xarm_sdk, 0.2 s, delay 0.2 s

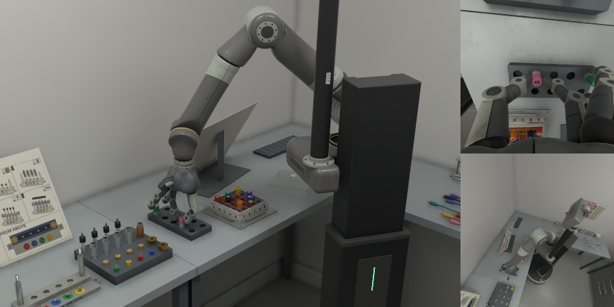R 149 517 56, 5 3 -100, 85 52 6, 15, tips 0 -21 176, 30 113 167, 0 17 178, -30 113 167. Camera -1583 871 976, 89 -26 -37, -28 -96 1
arm.set_servo_cartesian([149.3, 516.9, 55.9, 176.8, -0.2, 121.3])
arm.set_gripper_position(83)
arm.move_thumb(0.0, -20.9, 175.9)
arm.move_index(30.3, 112.7, 166.7)
arm.move_middle(0.0, 17.2, 178.0)
arm.move_ring(-30.3, 112.7, 166.7)

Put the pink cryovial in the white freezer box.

arm.set_servo_cartesian([149.1, 516.8, 74.4, 176.8, -0.2, 121.3])
arm.set_gripper_position(3)
arm.move_thumb(0.0, -12.1, 173.2)
arm.move_index(30.3, 102.0, 173.2)
arm.move_middle(0.0, 4.5, 173.2)
arm.move_ring(-30.3, 102.0, 173.2)
